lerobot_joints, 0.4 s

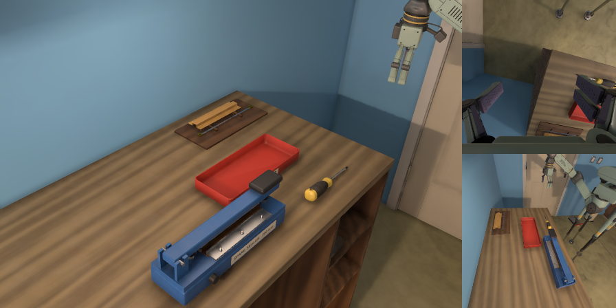R joints 93 111 -67 78 107 -115 -7, 554 -409 239, 0 0 -100, 0 100 0, 120. Torso joints 604. Base. Camera 455 897 793, 35 -74 -57, -89 -45 4
{"j1.pos": 93.2, "j2.pos": 110.7, "j3.pos": -67.5, "j4.pos": 77.7, "j5.pos": 107.2, "j6.pos": -115.2, "j7.pos": -7.5, "grip.pos": 100, "t1.pos": 603.7, "forward.pos": 0.0, "left.pos": 0.0, "turn_left.pos": 0.0}

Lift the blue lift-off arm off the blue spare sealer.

{"j1.pos": 93.1, "j2.pos": 110.7, "j3.pos": -67.5, "j4.pos": 77.7, "j5.pos": 107.2, "j6.pos": -115.2, "j7.pos": -7.4, "grip.pos": 100, "t1.pos": 603.7, "forward.pos": 11.1, "left.pos": 33.9, "turn_left.pos": -2.4}
